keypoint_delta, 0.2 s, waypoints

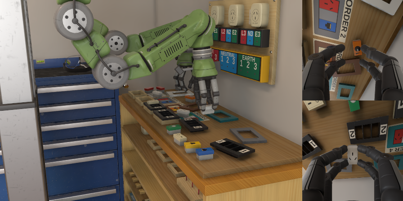R 172 287 1037, 10 99 -6, -12 7 99, 18, tips 18 -17 146, 18 17 146, -18 17 146, -18 -17 146. L 150 307 1410, -1 100 -1, 86 1 51, 32, tips 18 24 147, 18 -24 147, -18 -24 147, -18 24 147. Base. Camera 391, -1 25 97, 100 2 0

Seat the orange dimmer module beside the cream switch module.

R411505591502500510503499481t500508497i500488496m500488495r500512496 L511500507500499512504500492t500500501i500500500m500499500r500500500 B500500500
